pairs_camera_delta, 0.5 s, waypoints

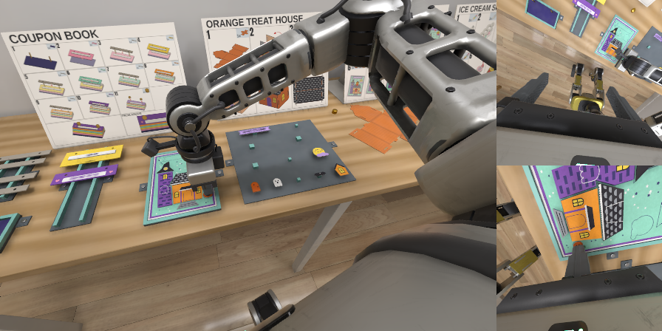R -95 55 461, 0 67 74, -25 -72 64, 0. L -306 -126 49, 0 67 75, 89 -34 30, 110. Base. Head -27 48. Camera 406, 0 -67 -75

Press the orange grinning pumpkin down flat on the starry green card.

R: position x=+0 y=+7 z=+7 | L: position x=+0 y=+0 z=+0 | base forward=+0 left=+0 turn_left=+0.0
